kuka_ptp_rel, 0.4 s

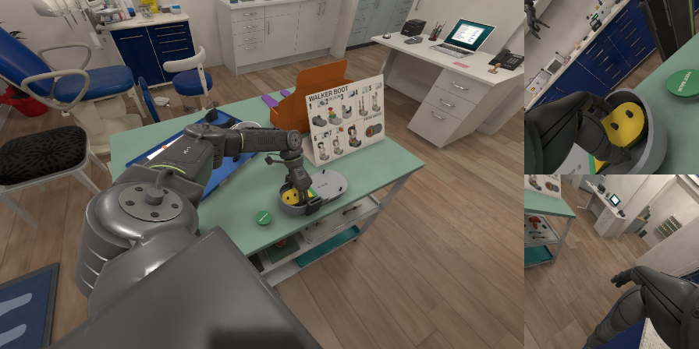R joints -51 74 65 120 78 -70 14, 407 -452 321, 0 0 -100, 100 2 0, 81, tips 13 -11 103, 20 89 104, 5 90 105, -9 33 55, -18 32 50. L joints 54 50 -75 64 114 -73 -104, 489 302 57, 1 0 -100, 23 97 0, 59, tips 12 -3 105, 20 -75 105, 5 -75 105, -8 -36 47, -18 -35 42. Torso joints 849. Base. Head 48 49. Camera 105 57 676, 44 49 -76, 74 -67 0

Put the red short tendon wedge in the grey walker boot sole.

R: PTP_REL {A1 0.00, A2 -0.05, A3 0.02, A4 0.03, A5 -0.01, A6 -0.01, A7 -0.02}
L: PTP_REL {A1 0.79, A2 1.35, A3 0.24, A4 2.44, A5 -0.10, A6 -0.50, A7 1.70}
L: GRIP(68.6)
L: SET_thumb({thumb_x 1.0, thumb_y 4.4, thumb_z 0.1})
L: SET_index({index_x 0.1, index_y -3.7, index_z -0.1})
L: SET_middle({middle_x 0.1, middle_y -2.8, middle_z -0.1})
L: SET_ring({ring_x 0.1, ring_y 1.4, ring_z 5.8})
L: SET_little({little_x 0.6, little_y 1.5, little_z 4.9})
